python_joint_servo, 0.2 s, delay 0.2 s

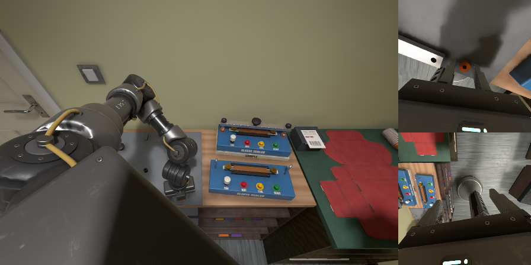R joints 154 42 -119 129 -75 45 -152, 370 -290 1365, 0 0 -100, -61 -79 0, 110. L joints 66 43 -121 126 -58 -40 38, 277 283 873, -1 0 -100, 79 -62 0, 40. Torso joints 900. Head 40 49. Camera 110 50 1593, 51 42 -75, 64 -77 0
right.servo_j([2.681, 0.731, -2.077, 2.249, -1.314, 0.792, -2.648])
right.gripper.move(0.110)
left.servo_j([1.158, 0.756, -2.111, 2.198, -1.015, -0.704, 0.655])
left.gripper.move(0.040)
torso.move(0.900)
head.move(0.691, 0.851)

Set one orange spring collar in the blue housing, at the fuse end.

right.servo_j([2.681, 0.730, -2.077, 2.249, -1.313, 0.792, -2.648])
left.servo_j([1.156, 0.758, -2.111, 2.197, -1.012, -0.705, 0.650])
left.gripper.move(0.018)
